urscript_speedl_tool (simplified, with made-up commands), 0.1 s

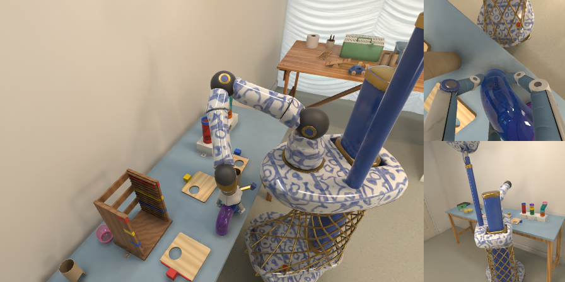R 45 866 609, 12 97 22, -32 25 -91, 44, tips 0 -27 146, 27 15 147, -28 16 146. Base. Camera 903, -3 65 76, 100 5 0

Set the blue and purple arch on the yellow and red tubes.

speedl(in_tool([0.003, -0.025, -0.102, 0.00, 0.00, 0.00]), a=5)
rq_move(202)
set_thumb([0.000, 0.000, 0.000])
set_index([0.000, 0.000, 0.000])
set_middle([0.000, 0.000, 0.000])
set_base([0.000, 0.000, 0.00])
